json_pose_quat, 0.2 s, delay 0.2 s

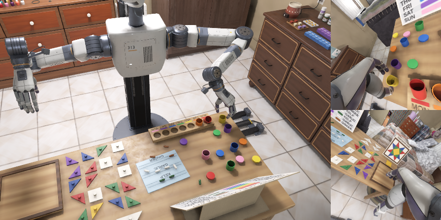R 354 -493 278, 0 0 -100, 100 0 0, 96, tips 15 -12 123, 21 106 124, 4 106 125, -13 107 122, -28 104 102. L 444 356 63, 1 -1 -100, -77 -63 0, 45, tips 15 -17 125, 24 -77 125, 6 -77 125, -10 -40 66, -21 -39 59. Base. Camera 1266 -197 1025, -68 20 -71, 27 96 1
{"right": {"position": [0.354, -0.493, 0.278], "rotation": [0.000, -0.707, -0.707, 0.000], "gripper": 0.096, "thumb": [0.015, -0.012, 0.123], "index": [0.021, 0.106, 0.124], "middle": [0.004, 0.106, 0.125], "ring": [-0.013, 0.107, 0.122], "little": [-0.028, 0.104, 0.102]}, "left": {"position": [0.444, 0.356, 0.063], "rotation": [0.001, 0.904, -0.427, 0.004], "gripper": 0.045, "thumb": [0.015, -0.017, 0.125], "index": [0.024, -0.077, 0.125], "middle": [0.006, -0.077, 0.125], "ring": [-0.010, -0.040, 0.066], "little": [-0.021, -0.039, 0.059]}, "base": [0.000, 0.000, 0.000]}

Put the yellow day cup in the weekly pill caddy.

{"left": {"position": [0.444, 0.361, 0.052], "rotation": [-0.001, 0.904, -0.427, 0.000], "thumb": [0.015, -0.016, 0.125], "middle": [0.006, -0.077, 0.126], "little": [-0.021, -0.039, 0.060]}}
